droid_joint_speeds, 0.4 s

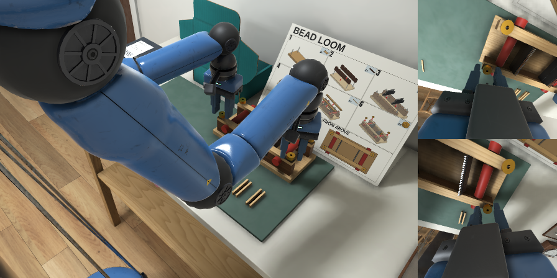R joints -1 20 84 0 -104 -31, 557 -204 101, 0 0 -100, 53 -85 0, 30. L joints -21 26 75 0 -101 31, 559 32 102, 0 0 -100, 18 -98 0, 33. Torso joints 785. Base. Camera -16 -481 734, 51 51 -69, 70 -72 -1

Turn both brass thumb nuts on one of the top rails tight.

[0.00, -0.01, -0.02, 0.00, 0.03, 0.00, 0.68, 0.00, 0.00, -0.02, 0.00, 0.03, 0.00, 0.65, 0.000, 0.000, 0.000, 0.000]
